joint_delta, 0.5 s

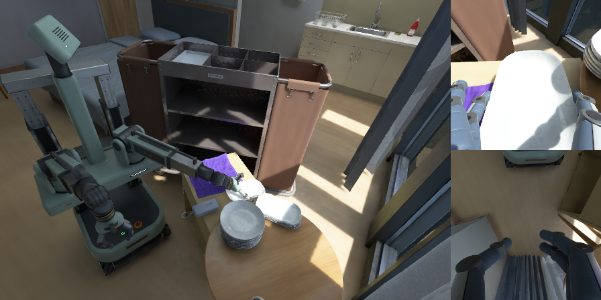R joints -9 111 104 0 -105 -81, 561 -91 749, 10 1 -99, 0 100 1, 45, tips 0 -32 145, 12 30 147, -12 30 147. L joints 24 86 132 -43 -60 150, 594 575 605, 17 73 -66, 95 -30 -8, 126, tips 0 79 142, 12 -94 135, -12 -64 149. Torso joints 298. Camera 1126 -104 1594, -56 52 -64, 65 76 6

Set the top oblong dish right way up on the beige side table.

R500500500500500500499t500500500i500500500m500500500 L496471503489518525499t500489504i500500500m500520503
